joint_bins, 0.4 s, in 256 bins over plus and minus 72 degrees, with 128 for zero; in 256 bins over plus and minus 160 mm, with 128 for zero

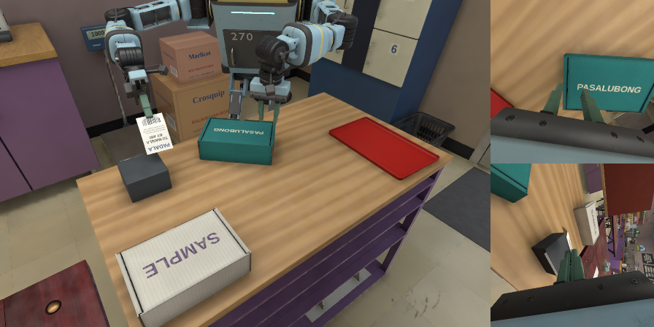R joints 110 52 -89 86 80 -27 -84, 713 -253 184, 72 45 -53, 45 28 85, 0. L joints 117 14 -88 63 88 -91 37, 625 97 146, 0 0 -100, -19 -98 0, 35. Torso joints 387. Base. Camera 1449 122 624, -77 -9 -63, -12 99 0

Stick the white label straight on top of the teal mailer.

124 121 133 155 70 96 196 0 128 128 128 128 128 128 128 81 128 128 128 128
